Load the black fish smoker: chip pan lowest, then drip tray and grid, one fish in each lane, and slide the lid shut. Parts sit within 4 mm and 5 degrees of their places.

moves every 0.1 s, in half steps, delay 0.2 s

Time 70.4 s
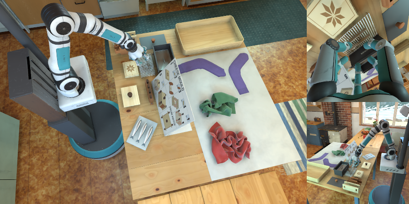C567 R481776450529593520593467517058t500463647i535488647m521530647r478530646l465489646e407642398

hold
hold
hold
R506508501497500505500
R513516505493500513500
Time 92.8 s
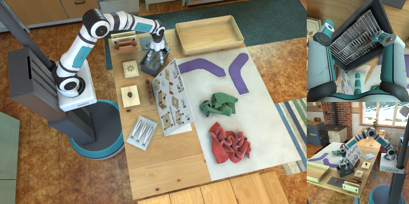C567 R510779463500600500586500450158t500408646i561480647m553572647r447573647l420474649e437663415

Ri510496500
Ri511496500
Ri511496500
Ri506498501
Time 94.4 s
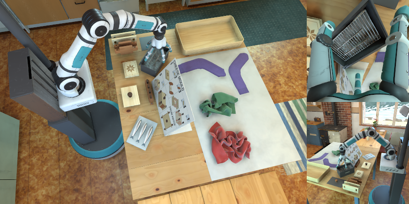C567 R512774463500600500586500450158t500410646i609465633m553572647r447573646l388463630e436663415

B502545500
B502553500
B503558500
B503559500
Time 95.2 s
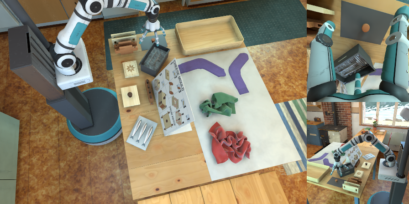C567 R501774502500600500586499450158t500410646i609465633m553572647r447573646l387463629e426663451

B501518500
hold
hold
hold
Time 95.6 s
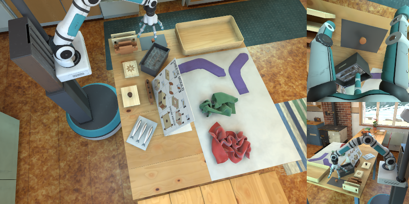C567 R498774513500600500586499450158t500410646i609465633m553572647r447573646l387463629e422663464

hold
hold
hold
hold
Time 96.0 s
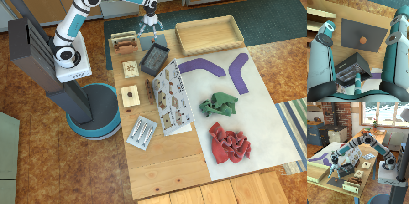C567 R498774513500600500586500450158t500410646i609465633m553572647r447573646l387463629e422663464

hold
R495488478t500504500m498498500r502497500
R490480456499500498500t500507500m496495500r504494500
R485482426497500495500t500510500m494493500r506492500
R480492405497498495500t500510500m494492500r506492500
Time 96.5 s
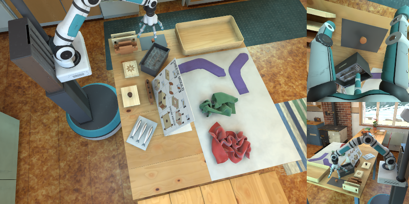C567 R498774511500600500586500450158t500410647i609465633m553572647r447572646l387463629e422662463

R478496394495498495500t500509500m494492500r506492500
R477498390496498493500t500507500m494491500r507491500
R477498390496498493500t500506500m494491500r507491500
R475498389495500495500t500505500m494491500r507491500
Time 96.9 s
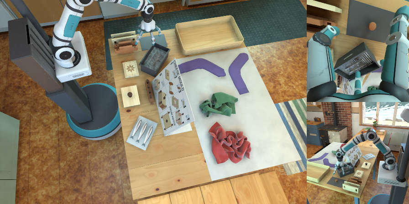C567 R494772493504600498587495450138t500423647i609465633m545562647r455562647l387463629e416654455

R475498389495500495500t500506500m494491500r507491500
R477498390495498495500t500507500m493491500r507490500
R477498390493498494500t500508500m493491500r507490500
R477498390493500494500t500508500m493491500r507490500
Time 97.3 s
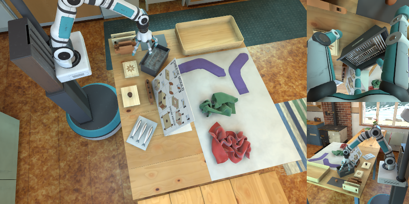C567 R490772470509599495587490451116t500430647i609465633m538552647r463551647l387463629e408647445

R477498390495500495500t500509500m493491500r507490500
R477498392496498493500t500508500m493491498r507490496
R475500389496498493500t500508500m493490494r507490492
R475498389493500494500t500509500m493490490r507491489
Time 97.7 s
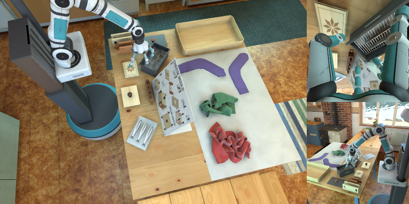C567 R485772447513599492587484453091t500440647i609465633m530541647r471540647l387463629e402643437

R477498390493500494500t500510500m494491489r506492490
R477498392493498494500t500511496m494492491r506492493
R477500392495498495500t500512492m494492495r502497497
R477498392495500495500t500511489m497497497r502497498
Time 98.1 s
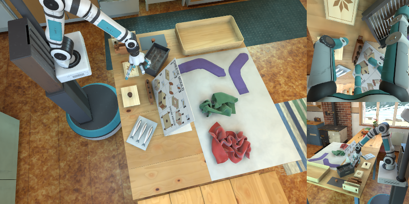C567 R481772423518598489586479454063t500451647i609465633m521529638r480528636l387463629e395640430

R477498390493500494500t500510489m498498499r502497499
R477498390494500492500t500510493m499498500
R477500390496500493500t500505499m499498499r501498499l500500501
R477500390495498495500t500504501i502499498m495493497r504495497l504501504
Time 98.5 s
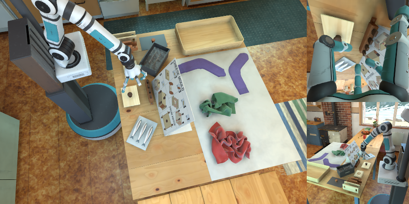C567 R476772400522596486586474456045t500466636i609465633m516523632r483523633l387463629e392640425

R477498390493498494500t500496501i504498496m500499500r500500501l500500501
R477498392493500494500t500500498m501501501r500501501
R477498392493500494500t500504497i504499496m501501501r500501501
R479500392493500494500t500504499i504499496m501502501r499501501
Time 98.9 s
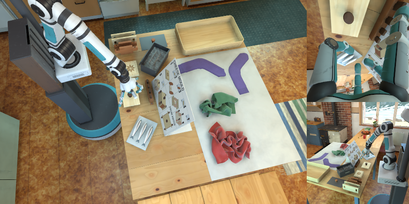C567 R472772376527595484585468458035t500471634i609465633m514519631r486519631l389464631e391640419

R478502394495500495500
R481506401495500495500i502499498
R483512424495500495500
R487516450i503499498
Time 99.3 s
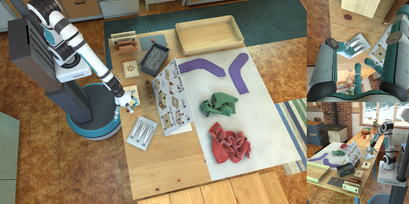C567 R467772353531593481584463460036t500473633i610464632m515521633r485521633l388463629e392642411

R494510474i504499496
R498502491498500500500i503499497
hold
hold
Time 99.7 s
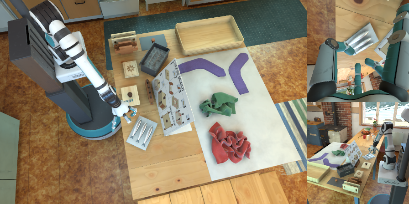C567 R465775341534592479583461460037t500473633i611464631m516521633r484521633l388463629e394644405

hold
hold
hold
R499500504
hold
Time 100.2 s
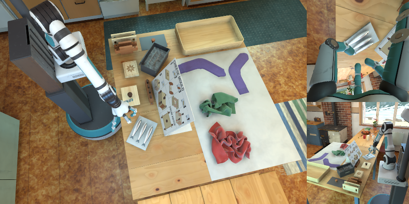C567 R465775341534592478583460461037t500473633i613463629m516521633r484521633l388463629e394644405

R499500504
hold
hold
hold
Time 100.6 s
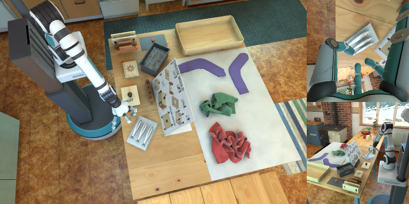C567 R465775341534592478583460461037t500473633i613463629m516521633r484521633l388463629e394644405

R515516499505498505500
R532534497509498513500
R550554496512498517500
R557566495514496520500
R554572499514496520500
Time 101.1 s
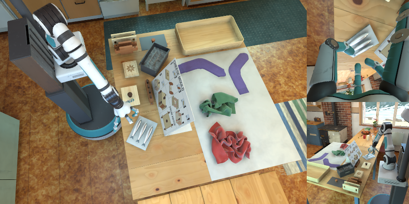C567 R468778341530594482585465460037t500473633i613463629m516521633r484521633l388463629e399646402

R544570498512498517500
R527566500508500510500
R512562501503500503500
R502550500
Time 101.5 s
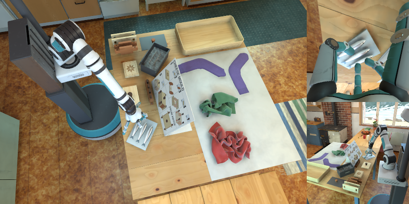C567 R479794341516598492590482459037t500473633i613463629m516521633r484521633l388463629e414659392

R498540501
R498528501500500500500
R498518501
R498508500
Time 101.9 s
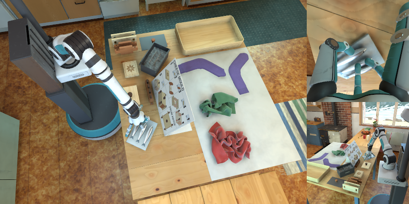C567 R480805341514599494590484459037t500473633i613463629m516521633r484521633l388463629e420666388

hold
hold
Rt500502500m499498500r501498500
Rt500505500m497496500r503496500
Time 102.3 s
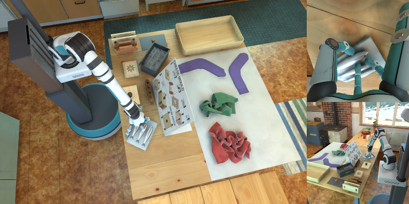C567 R480808341514599494590485459037t500473633i613463629m516521633r484521633l388463629e421668387

Rt500505500
Rt500505500m497496500r503496500
Rt500504500m497496500r503496500
R500500502t500504500m497496500r503496500
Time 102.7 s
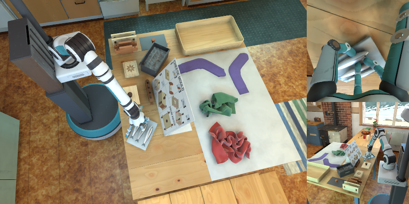C567 R480808341514599494590484459029t500478633i613463629m513518633r487518633l388463629e421668387

Rt500499500m497496500r500500499
Rt500499499
Rt500503498i498501501m499498498r502498498l501500501
Rt500506497i494502505m499498497r502496498l505502504
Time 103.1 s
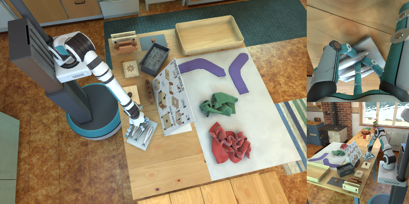C567 R480808341514599494590484459023t500479633i613463629m511515634r488516633l388463629e421668387

Ri494502505l506502505
Rt500504498i494502505l506502505
Ri494502505l506502505
Ri494502505m499497498l506502505
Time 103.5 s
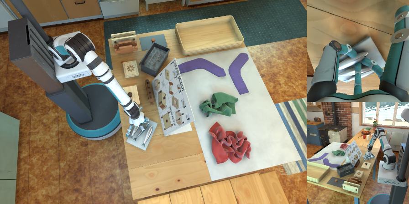C567 R480808341514599494590485459022t500481632i608465633m510515633r489516633l392465633e421668387

Ri494502504l506502504
Ri494502504l506502504
Ri494502504l506503504
R500492502i494502504l506503504
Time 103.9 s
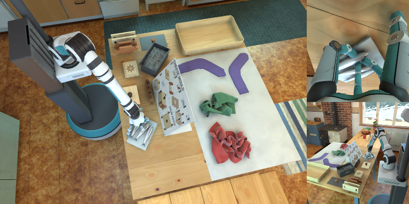C567 R480808341514599494590485459022t500481632i601467638m510515632r489516633l397466637e421668387

R500480502
R498470501l505502503
R498466501i498501501l505502503
R498452501
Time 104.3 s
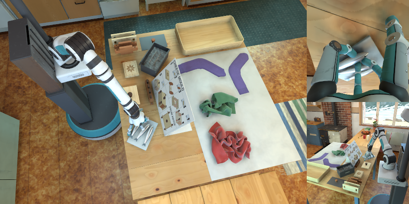C567 R481806341514599494590485459022t500481632i595469642m510515632r489516633l403468640e421667387

R498430500
R498410501
R497396503
R501398523
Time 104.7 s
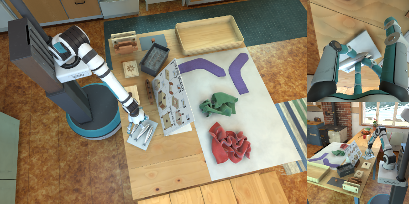C567 R480794341514599494590484459022t500481632i593470643m510515632r489516633l406470643e417662391

R506412551498498500500
R513444581497498497500
R516474603
R516494613499498498500
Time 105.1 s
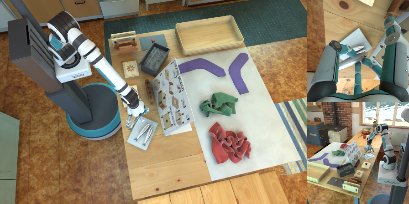C567 R481774348515599493590483460022t500481632i593470643m510515632r489516633l407470643e408652400

R518498613497498497500
R518500613497498497500
R518498613499498498500
R520498612499498498500
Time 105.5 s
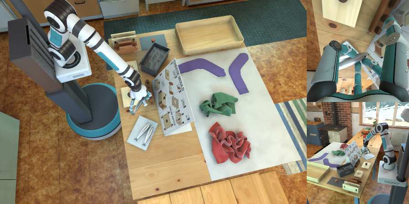C567 R485773371517598490590480461022t500481632i593470643m510515632r489516633l407470643e405646411

R525498609497498497500m500496498r500496498
R529500610497498497500
R532498608499498496500
R534498609499498496500
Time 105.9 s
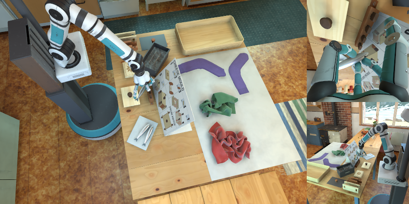C567 R491773395519597488590478463022t500481632i593470643m510515632r489516633l407470643e405644420

R536498607499498498500
R538500606497498497500
R539500604
R541498602499498498500
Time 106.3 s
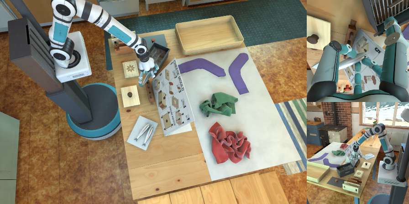C567 R498773419521597486590475465021t500481632i593470643m510515632r489516633l407470643e408645428

R543498603499498496500
R545498603497498495500
R545498603
R544502599499498498500
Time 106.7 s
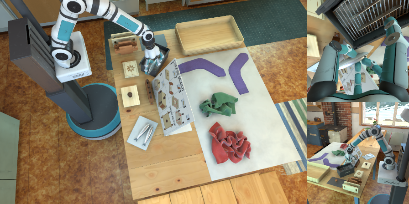C567 R508773441523596484590472466021t500481632i593470643m510515632r489516633l407470643e414649437

R543506595497498497500
R535514578
R522524553
R510522525500498498500
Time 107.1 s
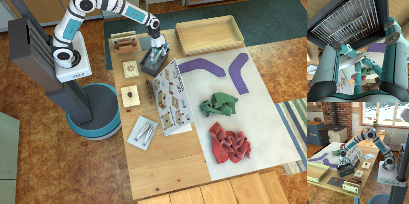C567 R517774462525595481590470468021t500481632i593470643m510515632r489516633l407470643e421655447

R504510509
hold
hold
hold
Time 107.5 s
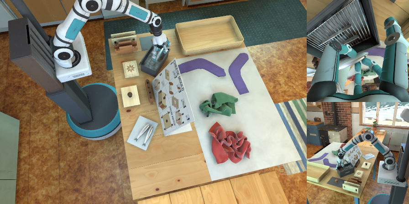C567 R520778468526595481590469469021t500481632i593470643m510515632r489516633l407470643e425660451

hold
hold
R499496496
R498496493
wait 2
R499502498
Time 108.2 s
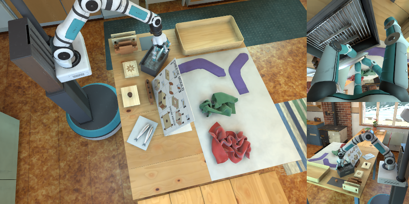C567 R520778467526595481590469469021t500481632i593470643m510515632r489516633l407470643e425659451

R499516498t500502499i501499499m501497499r500497499l499500500
R499530498i503499498l497499499
R497534497i505498497m501498499l495498497
R497530497t500502499i506498496r500498499l494498496
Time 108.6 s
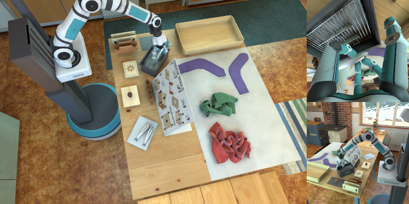C567 R520779467526595481590469469022t500481632i593470643m510515632r489516633l406470643e426660451

R497522497i507498496l494498496
R499518498t500501499i506498496m500499499l494498496
R499516498i505498497m500499500
R499514498i502499498r500499499
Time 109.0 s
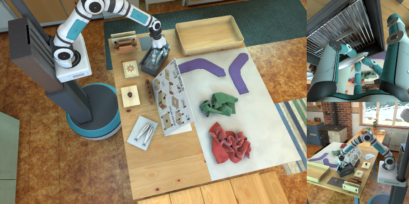C567 R519786467526595481590469469022t500481633i599468639m511515632r489516633l400468639e428663452

Rt500501500i499500501m500499500r500499500l501500501
Rt500501500i497501502m501500500r500501500l502501502
Rt500499500m501501500
Rr499501500l502501501
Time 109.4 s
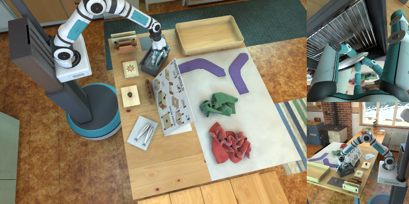C567 R519789467526595481590469469022t500480633i603466637m511515633r489516633l397466637e430664452

Rt500498500i500501500m501502500r498501500l501500500
Rt500498500i503499498m502503500r498502500l498499498
Ri507498495l492497494
Ri509497493l491497493
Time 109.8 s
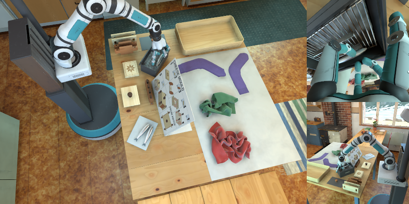C567 R519789467526595481590469469025t500479633i601467639m512516633r488517633l400468639e430664452

Ri508497494l492497493
Ri506498495l494498495
hold
hold
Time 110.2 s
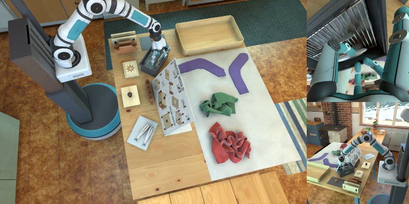C567 R519789467526595481590469469029t500478633i609465633m513518633r487518633l391465633e430664452

R499478498
R499454498
R497432497500502498500
R492428490500504498500t500499500m500501500
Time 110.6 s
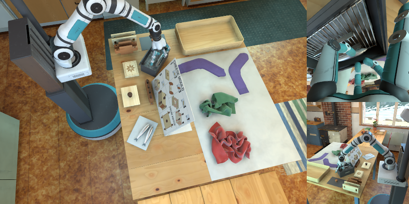C567 R519788467526595481590469469029t500478633i613463629m514518633r487518633l387463629e429663452

R474440461505514497500
R455460430507524496500
R443478410508530494500
R438492405508532494500
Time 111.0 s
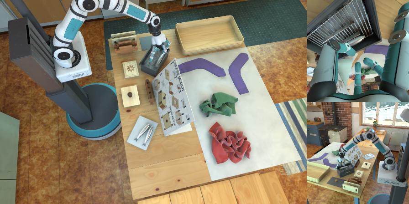C567 R517774464527595481588468464030t500477633i613463629m514519633r487518633l387463629e422656448

R437498403508534492500
R439500401510536492500
R444498400512540493500
R449498397513544491500
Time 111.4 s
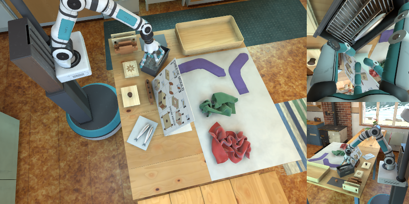C567 R505772444527594481575467443030t500477633i613463629m514519633r487518633l387463629e411647439

R453498396515550487500
R457500395518556486500
R464500393520562486500
R470498394520564486500
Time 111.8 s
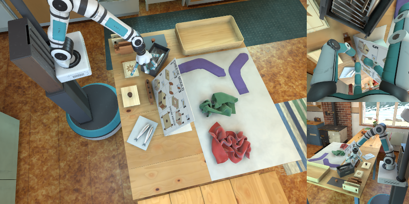C567 R494772423529594482550469419030t500477633i613463629m514519633r487518633l387463629e402643431

R475498399520564486500
R480498403520564484500
R484498406520564484500
R487498408520562484500
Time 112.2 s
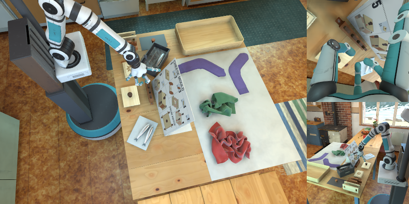C567 R488772401530594483505481402030t500477633i613463629m514519633r487519633l387463629e398641425

R489500411520562484500
R490500413520564484500
R490498413522564487500
R490498413522564485500
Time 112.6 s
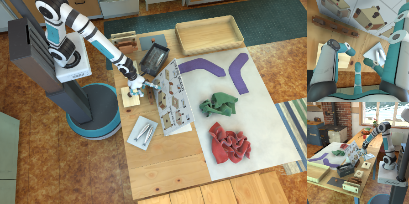C567 R485772381533593483458499409030t500477633i613463629m514519633r487519633l387463629e397642419

R490498413520564484500
R490500413520564484500
R490498413520562484500
R490500413520562484500
